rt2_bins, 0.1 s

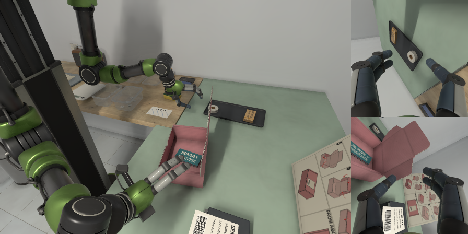R 500 -210 204, 58 82 -5, 35 -19 92, 55, tips 0 -37 146, 12 36 147, -12 35 147. L 471 270 112, 76 21 -61, -62 -2 -78, 70, tips 0 44 145, 12 -43 147, -12 -43 147. Base. Camera 580 -496 588, -21 78 -59, 97 23 -4

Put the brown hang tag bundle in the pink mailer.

0 128 128 128 128 128 128 143 128 128 128 128 128 128 128 128 128 141 135 127 115 122 157 111 128 128 128 128 128 128 128 128 128 128 128 128
